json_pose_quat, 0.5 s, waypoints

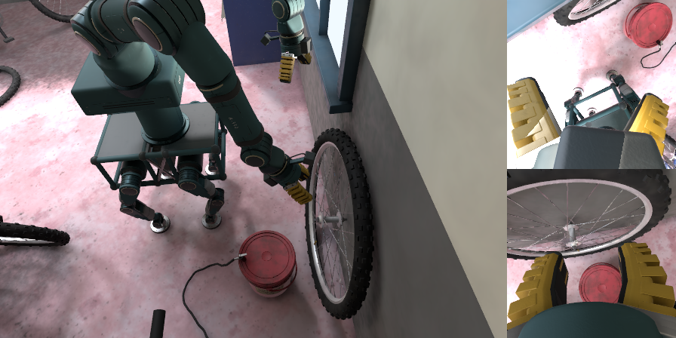R 519 -460 666, 58 -5 -81, -6 -100 2, 51. L 539 -111 777, 10 -17 -98, -60 -80 7, 84. Camera 432 -958 1388, -5 62 -78, 99 -4 -9
{"right": {"position": [0.519, -0.460, 0.666], "rotation": [0.016, 0.952, -0.025, 0.305], "gripper": 0.051}, "left": {"position": [0.539, -0.111, 0.777], "rotation": [0.064, 0.946, -0.310, 0.074], "gripper": 0.084}}

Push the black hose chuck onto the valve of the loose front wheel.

{"right": {"position": [0.560, -0.457, 0.619], "rotation": [-0.015, 0.884, -0.041, 0.465], "gripper": 0.040}, "left": {"position": [0.524, -0.144, 0.746], "rotation": [0.099, 0.874, -0.462, 0.112]}}
